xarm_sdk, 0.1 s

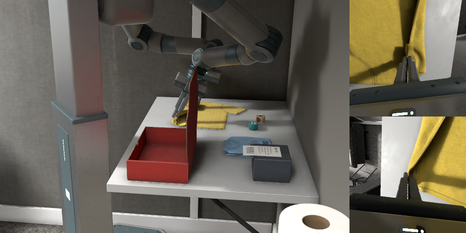R 303 52 36, -33 25 -91, 72 -55 -42, 3. L 481 166 32, -17 22 -96, -76 60 27, 4. Base. Camera -585 -1430 634, 48 81 -33, 86 -51 0
right.set_servo_cartesian([302.6, 51.5, 35.8, -155.3, 0.3, 52.7])
right.set_gripper_position(23)
left.set_servo_cartesian([480.9, 166.0, 31.7, 164.4, 3.9, -129.3])
left.set_gripper_position(28)
base.move(0.0, 0.0, 0.0)

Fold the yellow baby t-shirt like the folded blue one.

right.set_servo_cartesian([308.8, 44.8, 35.4, -145.7, 0.1, 52.5])
right.set_gripper_position(0)
left.set_servo_cartesian([480.9, 166.2, 31.6, 164.3, 4.0, -129.4])
left.set_gripper_position(43)
base.move(-0.3, 0.0, 0.0)
